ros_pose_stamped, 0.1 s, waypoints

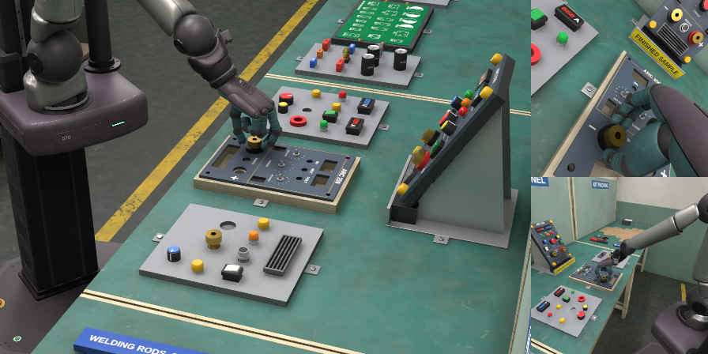R 471 233 49, -1 -1 -100, 77 63 -1, 32, tips 15 23 124, 24 70 125, 6 71 125, -10 41 66, -22 39 60. Base. Camera 1744 -600 870, -71 48 -51, 56 83 0
pose: {position: {x: 0.4708, y: 0.2333, z: 0.0487}, orientation: {x: -0.428, y: -0.904, z: 0.005, w: 0.000}}
gripper: {position: 0.0324}
thumb: {thumb_x: 0.0150, thumb_y: 0.0230, thumb_z: 0.1242}
index: {index_x: 0.0238, index_y: 0.0702, index_z: 0.1250}
middle: {middle_x: 0.0064, middle_y: 0.0707, middle_z: 0.1251}
ring: {ring_x: -0.0096, ring_y: 0.0406, ring_z: 0.0656}
little: {little_x: -0.0216, little_y: 0.0386, little_z: 0.0598}
base: {forward: 0.0000, left: 0.0000, turn_left: 0.000}

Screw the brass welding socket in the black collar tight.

pose: {position: {x: 0.4716, y: 0.2353, z: 0.0508}, orientation: {x: -0.252, y: -0.968, z: 0.000, w: -0.001}}
gripper: {position: 0.0317}
thumb: {thumb_x: 0.0142, thumb_y: 0.0227, thumb_z: 0.1241}
index: {index_x: 0.0238, index_y: 0.0706, index_z: 0.1250}
middle: {middle_x: 0.0064, middle_y: 0.0702, middle_z: 0.1250}
ring: {ring_x: -0.0097, ring_y: 0.0406, ring_z: 0.0657}
little: {little_x: -0.0212, little_y: 0.0387, little_z: 0.0591}
base: {forward: -0.0004, left: 0.0006, turn_left: 0.000}
